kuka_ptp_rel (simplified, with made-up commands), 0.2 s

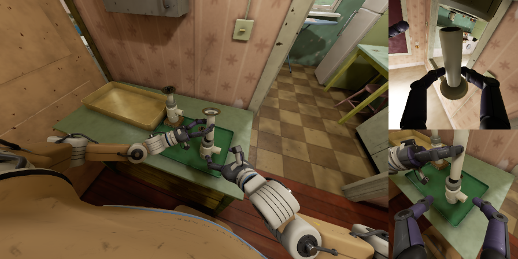R joints 38 19 -89 130 38 -75 111, 345 25 195, 64 53 -56, 64 -77 0, 79, tips 0 -48 146, 0 47 146. L joints 29 45 -76 101 29 19 -25, 442 99 235, 61 -76 22, 78 53 -32, 26, tips 0 21 145, 0 -21 146. Torso joints 560. Base. Head 21 50. Camera 89 29 625, 60 23 -77, 36 -93 0

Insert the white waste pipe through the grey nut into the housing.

R: PTP_REL {A1 -0.09, A2 -0.02, A3 0.12, A4 -0.02, A5 -0.09, A6 0.01, A7 -0.03}
L: PTP_REL {A1 -1.66, A2 -0.78, A3 -1.68, A4 0.08, A5 4.06, A6 1.29, A7 -13.39}
L: GRIP(11.0)
